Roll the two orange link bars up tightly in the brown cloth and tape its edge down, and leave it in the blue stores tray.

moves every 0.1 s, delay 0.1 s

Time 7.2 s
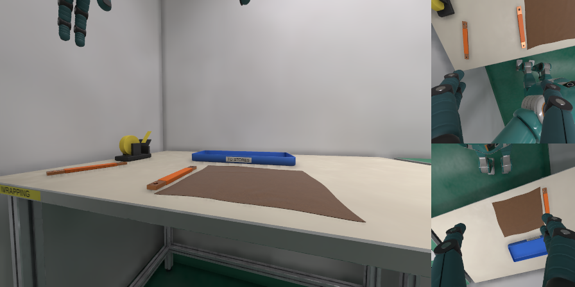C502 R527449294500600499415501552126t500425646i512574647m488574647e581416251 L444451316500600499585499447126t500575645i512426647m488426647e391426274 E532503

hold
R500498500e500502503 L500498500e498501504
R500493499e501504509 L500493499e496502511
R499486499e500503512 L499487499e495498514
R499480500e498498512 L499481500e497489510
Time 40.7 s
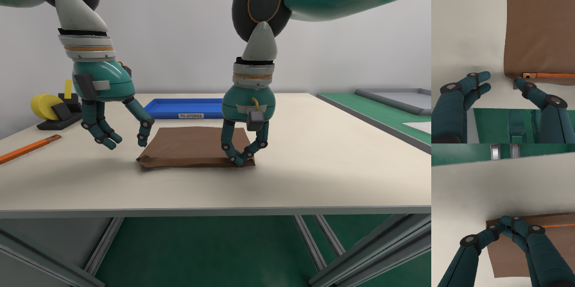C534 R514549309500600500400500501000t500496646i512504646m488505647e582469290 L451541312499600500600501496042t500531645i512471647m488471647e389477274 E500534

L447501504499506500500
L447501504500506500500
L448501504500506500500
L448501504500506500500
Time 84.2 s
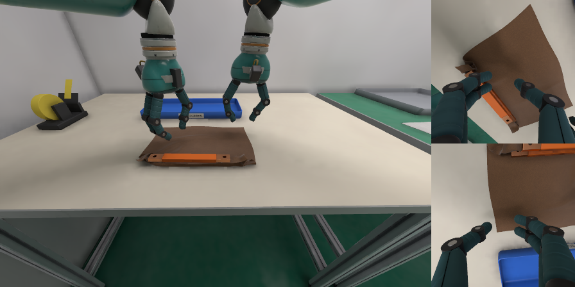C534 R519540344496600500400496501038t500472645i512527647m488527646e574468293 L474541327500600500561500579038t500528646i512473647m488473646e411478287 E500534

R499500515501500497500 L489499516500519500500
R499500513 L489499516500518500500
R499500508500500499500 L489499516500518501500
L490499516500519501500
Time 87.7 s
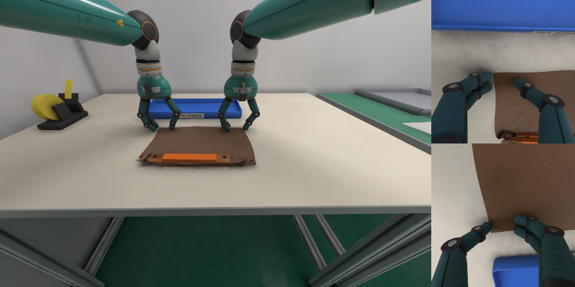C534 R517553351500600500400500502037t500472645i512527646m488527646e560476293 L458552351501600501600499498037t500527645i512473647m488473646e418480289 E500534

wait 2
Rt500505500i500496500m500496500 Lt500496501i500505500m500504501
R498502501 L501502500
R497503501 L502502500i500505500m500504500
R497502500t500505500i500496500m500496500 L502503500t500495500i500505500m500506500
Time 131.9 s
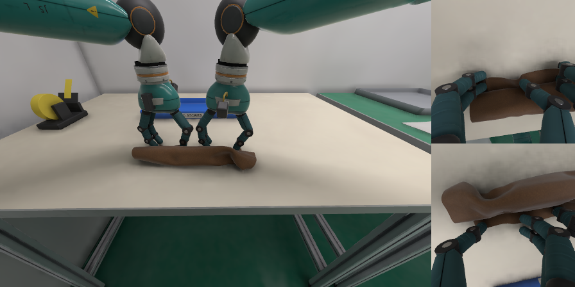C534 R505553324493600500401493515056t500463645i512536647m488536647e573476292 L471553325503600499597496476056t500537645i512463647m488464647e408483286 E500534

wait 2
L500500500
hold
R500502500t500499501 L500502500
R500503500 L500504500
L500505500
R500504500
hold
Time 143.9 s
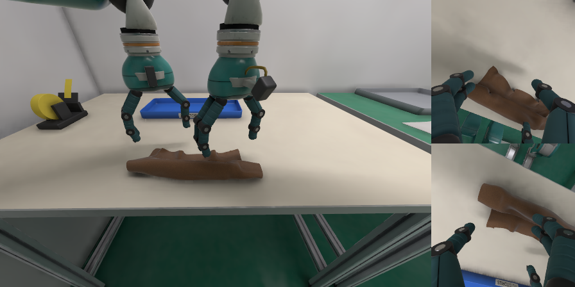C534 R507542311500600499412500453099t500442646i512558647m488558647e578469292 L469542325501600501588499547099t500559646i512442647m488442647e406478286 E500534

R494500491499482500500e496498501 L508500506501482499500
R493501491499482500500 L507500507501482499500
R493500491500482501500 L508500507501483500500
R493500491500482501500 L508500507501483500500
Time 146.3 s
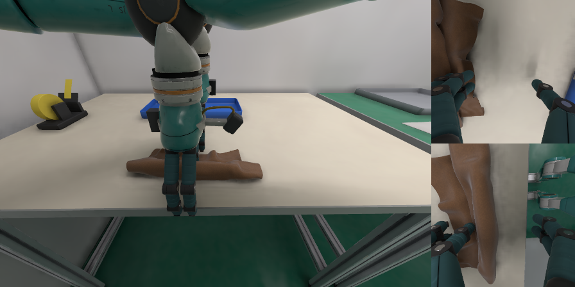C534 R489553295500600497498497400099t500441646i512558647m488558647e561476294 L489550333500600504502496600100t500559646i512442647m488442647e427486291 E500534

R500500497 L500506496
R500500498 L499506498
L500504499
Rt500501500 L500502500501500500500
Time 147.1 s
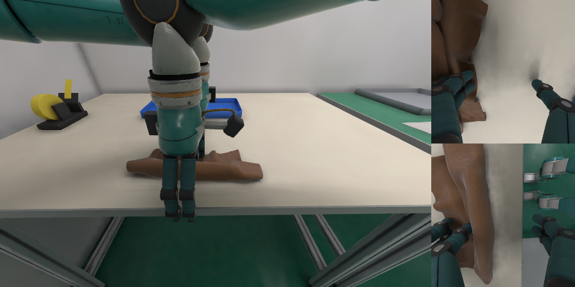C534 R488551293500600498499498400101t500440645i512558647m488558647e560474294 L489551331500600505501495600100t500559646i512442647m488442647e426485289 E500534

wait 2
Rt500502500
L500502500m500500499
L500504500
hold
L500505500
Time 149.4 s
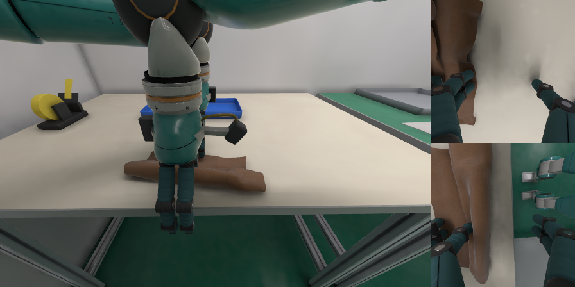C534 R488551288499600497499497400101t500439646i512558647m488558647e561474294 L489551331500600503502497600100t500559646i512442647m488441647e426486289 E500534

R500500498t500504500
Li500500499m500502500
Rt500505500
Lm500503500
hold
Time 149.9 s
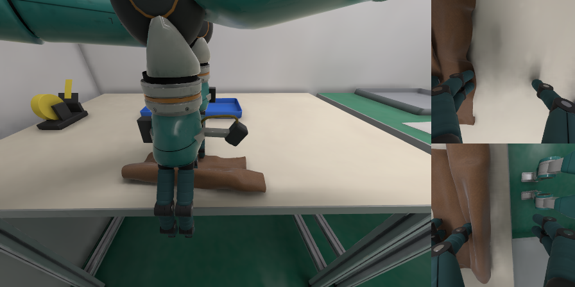C534 R488551288499600497499497400101t500440645i512558647m488558647e561474294 L489551331500600503502497600100t500559646i512442646m488441646e426486289 E500534

hold
Rt500504501 Li500500501m500503501
L499504500
hold
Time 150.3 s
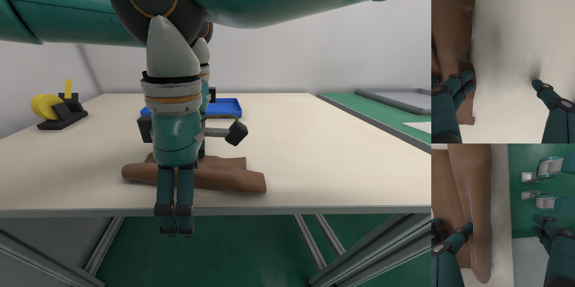C534 R488551288499600497499497400100t500441645i512558647m488558647e561474294 L489551331500600503502497600100t500559646i512442646m488441646e426486289 E500534

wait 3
Lm500504502
hold
hold
Rt500503501 Li500501500
R500500500t500504501i500498500m500498500 L499504500t500498500i500502500m500504501
R500492501t500511500i500489500m500490500 L499499501t500489500i500510500m500511500
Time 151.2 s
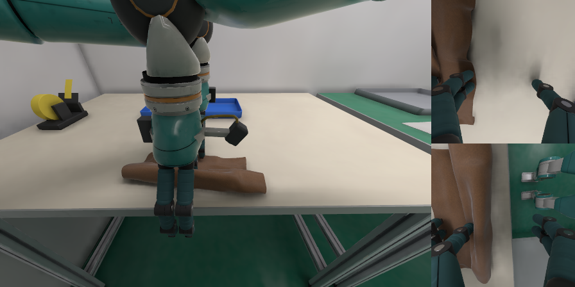C534 R488551288499600497499497400099t500441646i512558647m488558647e561474294 L489551331500600503501497600100t500559646i512442647m488442647e426486289 E500534

R500482502t500512500i500488500m500489500 L499492502t500489500i500512500
R501476503i500488500m500489500 L499485503t500491500i500511500m500511500
R502477504500501500500t500505500i500488500m500488500 L499484502t500495500i500512500m500511500
R504484505500507500500t500503500i500488500m500488500e504487501 L497488500500506500500t500496500i500512500m500511500
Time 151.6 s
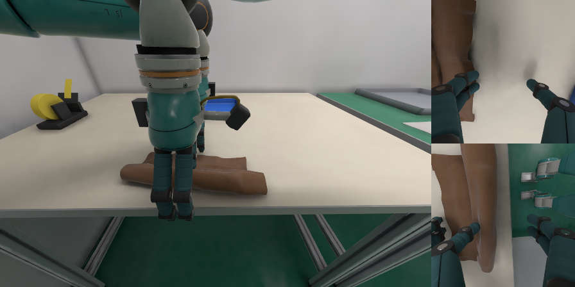C534 R489546289499600497498497400078t500452646i512547647m488548647e562473294 L489550332500600504502496600080t500549646i512453647m488452647e426486291 E500534

R506492507500514499500t500505500i500488500m500488500 L494493499500514500500t500495500i500512500m500511500
R508498508500518499500t500507500i500488500m500488500 L491497497500518500500t500493500i500512500m500512500
R508499509500519500500t500508500i500495500m500490500 L490498495499519501500t500492500i500506500m500512500
R509500509500519500500t500511500i500495500m500495500 L490498495499518501500t500489500i500505500m500505500
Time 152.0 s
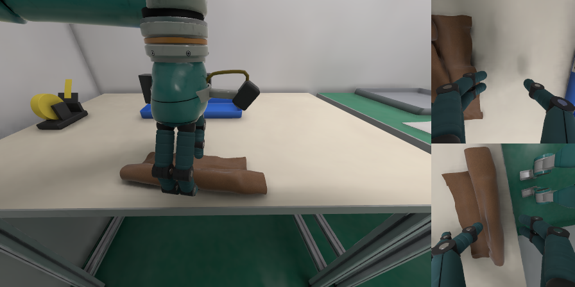C534 R491542292500600497481497402059t500457646i512533647m488534647e565469294 L487546331501600505518495598061t500543646i512466647m488464647e423483291 E500534

R509500509500518500500t500512500i500496500m500496500 L490498495499518500500t500488500i500504500m500505500
R509500509500518500500t500504499i500494499m500495499 L489499495499519500500t500498499m500503499
R509500509500519500500t500502500i500498500m500498500 L489499495499519501500t500492498i500510498m500510498
R510501509500519500500t500505499i500497499m500497499 L490499495500519501500t500498500i500501500m500501500
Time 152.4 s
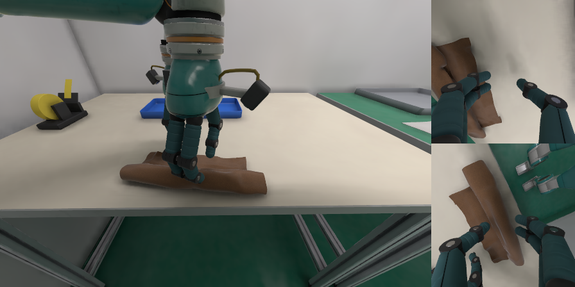C534 R495541296499600498455498411041t500469646i512527647m488527647e569469294 L482545329501600504545496589043t500532646i512472647m488472647e417482289 E500534

R510500509500519499500t500514497i500492498m500492498 L490499495500518500500t500490499i500505499m500505499
R509500509500518499500t500501500i500501500m500501500 L490499495499518500500t500499501i500497501m500497501
R509500508500518500500t500498501 L490498495499518501500
R510501509500519500500 L490498495499519501500
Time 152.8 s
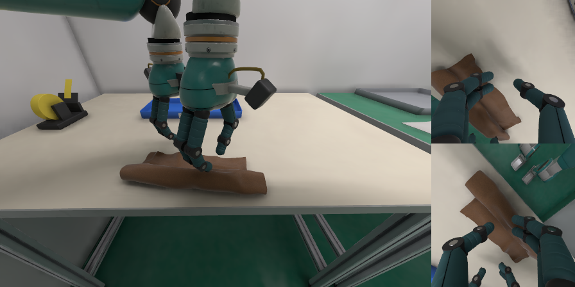C534 R499541299499600498432498427028t500477644i512522645m488522645e572470293 L478544327502600503567496574033t500526645i512476646m488476646e412481288 E500534

R510500509500519500500e508497499 L490498495499519501500m500498500
R509500509500518500500 L490499495499519500500
R509500509500518500500 L489499495499518500500
R509500509500519500500 L490498495499518500500
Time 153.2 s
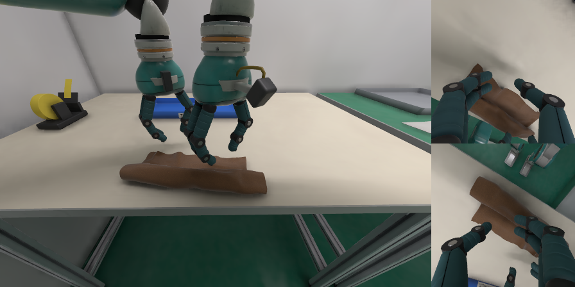C534 R503541303499600499414498448038t500472646i512527646m488527646e576469293 L474543325502600502585497552038t500528646i512473647m488473647e408479287 E500534

R509500509500519499500 L490498495500519501500
R509500509500519499500 L490498495500519501500
R509500509500518500500 L489499495499518500500
R509500509500518500500 L490499495499518500500
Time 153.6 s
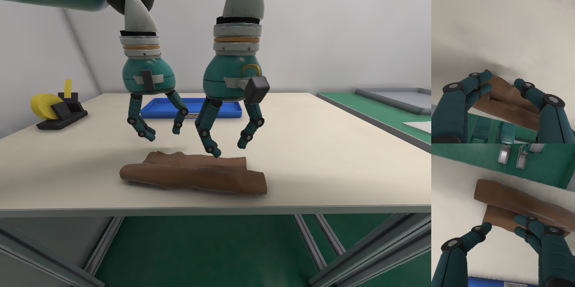C534 R507541307500600499403499474038t500472646i512527646m488527646e579469292 L469542323502600502596498526038t500528646i512473647m488473647e404477285 E500534

R509500509500519500500 L490498495499519501500
R509500508501519500500 L490498495499519501500
R509501508501518500500 L491499495499518500500
R506502505500512500500 L494501497500512500500
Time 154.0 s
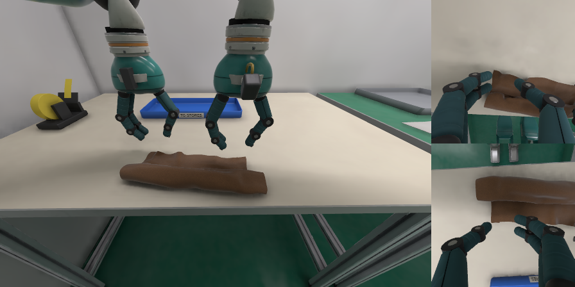C534 R512541311499600500400499505038t500472646i512527646m488527646e583470291 L464541320502600500600498495038t500528646i512473647m488473647e399476283 E500534

R503503503 L497503499
hold
hold
hold
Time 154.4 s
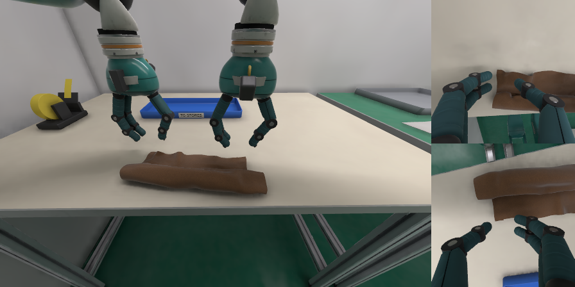C534 R513542312499600500401499513038t500472646i512527646m488527646e583470291 L463542320502600500599498488038t500528646i512473647m488473647e398476282 E500534

R501512499500496499500e498502500 L498510496500496501500
R503523499500492499500 L496520493499492501500
R502524500500492499500 L497522493499493501500
R501519500500494500500 L498517496500495501500
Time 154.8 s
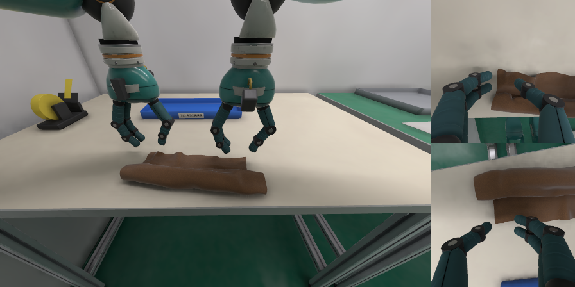C534 R513547312500600500400500507038t500472646i512527646m488527646e583472291 L462547318501600500600499494038t500528646i512473647m488473647e398478282 E500534

R501514500 L499513498
R501511500 L500511499
L500506500
R500502500 L500502500
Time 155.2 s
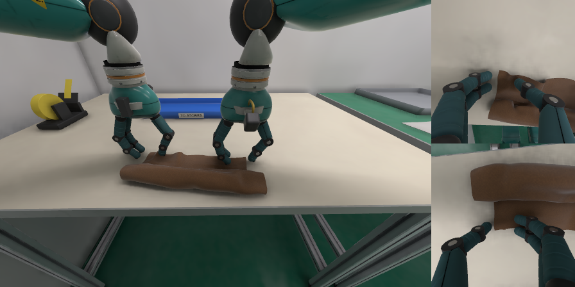C534 R514553312500600500400500502038t500472646i512527646m488527646e582476290 L462553317500600500600500498038t500528646i512473647m488473647e398481281 E500534

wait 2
R500501500 L500501500
R500502500 L500502500
R500503500 L500503500
hold
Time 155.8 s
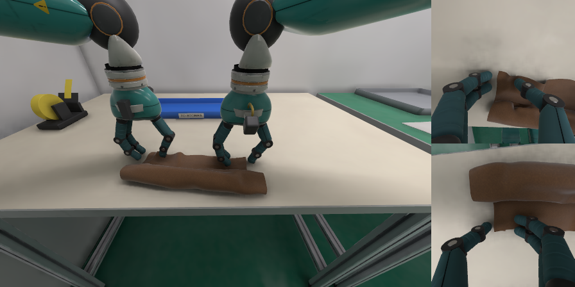C534 R514554312500600500400500502038t500472646i512527646m488527646e582476290 L462553317500600500600500498038t500528646i512473647m488473647e398482281 E500534

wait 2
Lt500501500
R499503500t500505500i500496500m500496500 L500503500t500495500i500506500m500505500
R498503500 L501503500
R497502500i500496500m500496500 L502502500i500506500m500505500
R497502500t500505500i500496501m500496501 L502502500t500496501i500506500m500505500
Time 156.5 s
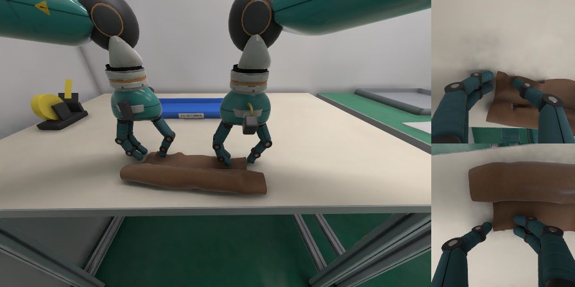C534 R514554312500600500400500502034t500473646i512524646m488524646e582476291 L462553317501600500600499498031t500525645i512477647m488476647e398482281 E500534

R496502500t500505500i500496501m500496501 L502502500t500496501i500506500m500505500
R496502499t500505500i500496500m500496500 L502502500t500496501i500506500m500505500
R497502500t500505500i500495500m500495500 L502503500t500495500i500506500m500505500
R497502500t500505500i500495500m500495500 L502503500t500495500i500506500m500505500
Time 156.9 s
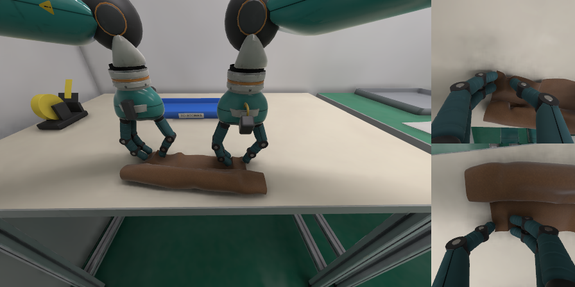C534 R512554312500600500400500502024t500478646i512519646m488519647e581476291 L464553317501600500600499498020t500519646i512484647m488482647e399482282 E500534

R496502500t500505500 L501502500t500495500i500506500m500505500
R496503500t500505500i500495500m500495500 L501502500t500496500i500506500m500505500
R497503500t500505500i500495500m500495500 L502502500t500496500i500506499m500505500
R497502500t500505500m500495500 L503502500t500496500i500506499m500505500
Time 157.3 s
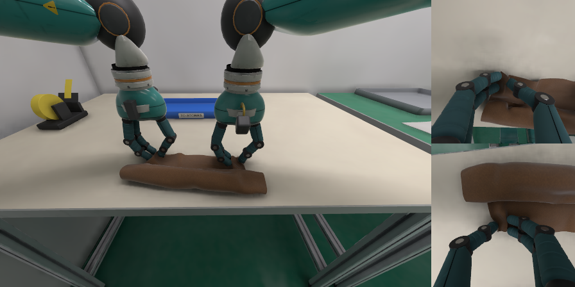C534 R511554312500600500400500502014t500483646i512514646m488514646e579476291 L465553317500600500600500498008t500513645i512490647m488487647e400482282 E500534

R496502500t500505500i500495500m500495500 L503503500t500496501i500506500m500505500
R496503500t500505500i500495500m500495500 L502503500t500497501i500505500m500505500
R497503499t500505500i500495500m500495500 L501502500t500497501i500505500m500505500
Rt500505500i500495500m500495500 Lt500495500m500506499
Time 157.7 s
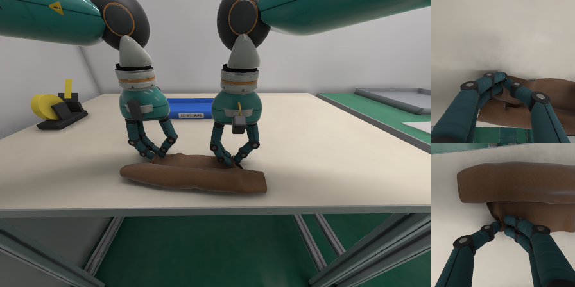C534 R509554313500600500400500502002t500489646i512508647m488508647e578477291 L466553317500600500600500498000t500508646i512495647m488493647e401482283 E500534

Rt500506500i500495500m500495500 Lt500495500m500506500
R500503500500500500500t500506500i500495500m500495500 Lt500495498i500506497m500504498
R500503500t500506500i500495500m500495500 Lt500487494i500514494m500511495
Rt500503499i500498499m500497499 Lt500479488i500520490m500517491
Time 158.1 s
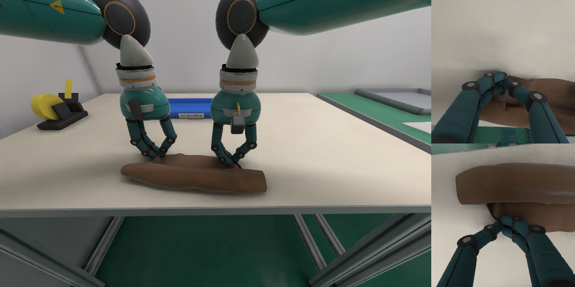C534 R509554313500600500400500502000t500492647i512505647m488505648e578477292 L466553317500600500600500498000t500507646i512495648m488495648e401482283 E500534

Rt500512495i500491496m500490496 Lt500477487i500522489m500519490
Rt500520489i500485492m500484492
Rt500525486i500481490m500480490
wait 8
R500503500
R501500502 L499501502
R501498505 L500498505
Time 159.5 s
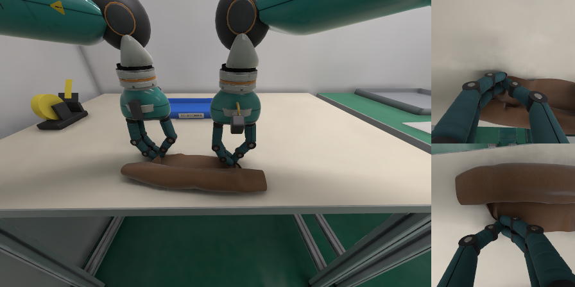C534 R509554313500600500400500502000t500493646i512503647m488504648e578477292 L466553317500600500600500498000t500506646i512496648m488495647e402482283 E500534

R502497512m500481490 L501498511
R503498518 L502498517
R504500522 L503499520
R504500524 L503500521
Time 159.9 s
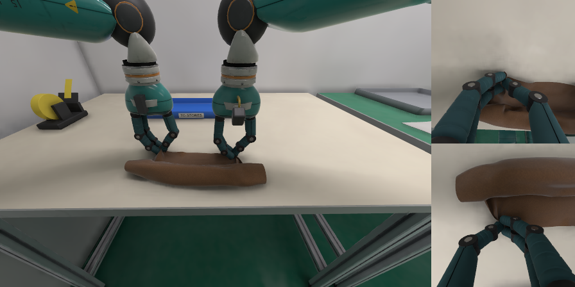C534 R511553319501600500400501502000t500493646i512503647m488504648e577476292 L467552323500600500600500498000t500506646i512496648m488495647e405482285 E500534

R503500524 L503501520
R503500523 L503500520
R504501523 L503500520
R504501523 L503500521
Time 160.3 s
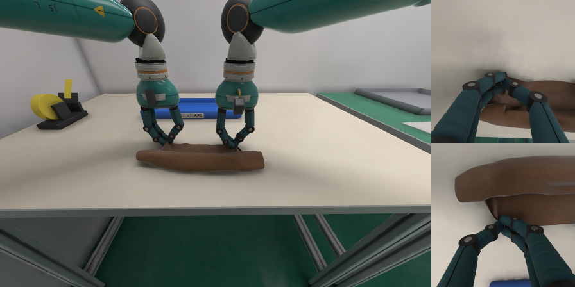C534 R512553328500600500400500502000t500493646i512503647m488504648e575476292 L468552331500600500600500498000t500506646i512496648m488495647e409482287 E500534

R503500523 L503501521
R503500523 L503501520
R504500523 L503500520
R504501522501500500500 L503500520
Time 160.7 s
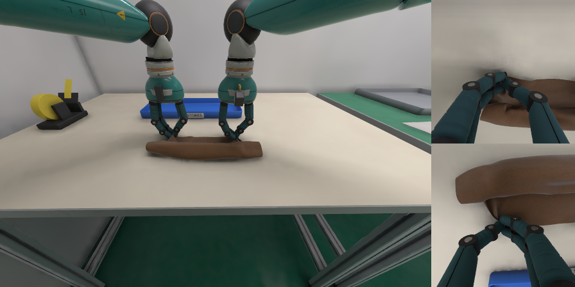C534 R513553338500600499400500502000t500493646i512503647m488504648e570477293 L470552340500600500600500498000t500506646i512496648m488495647e416482289 E500534

R504500521 L503500519
R503500519 L503501517
R503500516 L502500514
R502500511 L501500510
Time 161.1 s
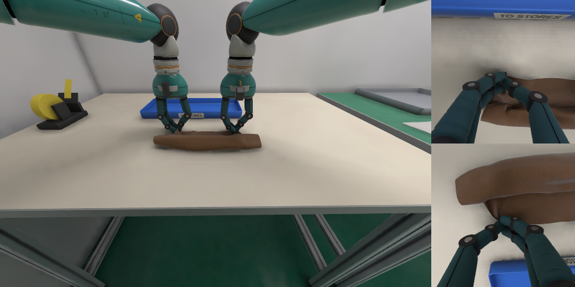C534 R515553347500600500400500502000t500493646i512503647m488504648e565478293 L471552348500600500600500498000t500506646i512496648m488495647e423482291 E500534

R501500506 L501500505
hold
L500500500
hold
hold
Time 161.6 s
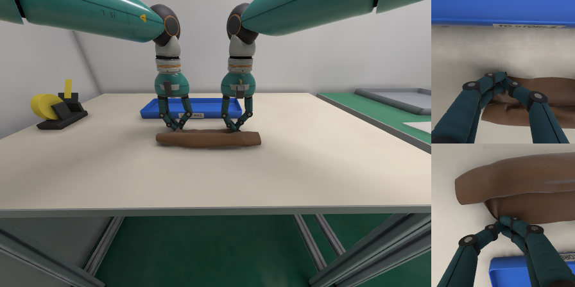C534 R515552349500600500400500502000t500493646i512503647m488504648e562478293 L471552350500600500600500498000t500506646i512496648m488495647e426481292 E500534

hold
L500501500499499500500
hold
L500500500500500500500
hold
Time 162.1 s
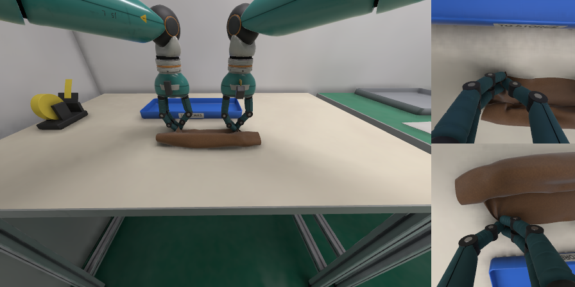C534 R515553349500600500400500502000t500493646i512503647m488504648e563478293 L471552350500600500600500499000t500506646i512496648m488495647e427481292 E500534

hold
hold
hold
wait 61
R500492496e506492501 L500492495
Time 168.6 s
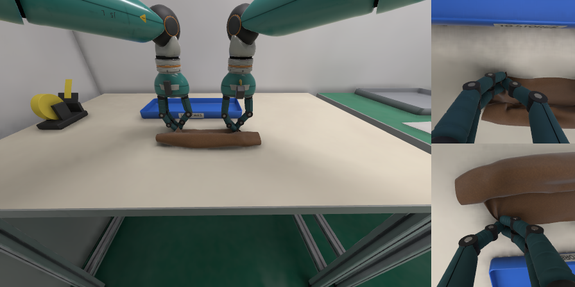C534 R515553349500600500400500502000t500493646i512503647m488504648e563478293 L471552350500600500600500499000t500506646i512496648m488495647e426481292 E500534

R500484490499500501500e513487501 L500484490
R500481485 L499481485
R500485480 L500485481
R500488479 L500488479
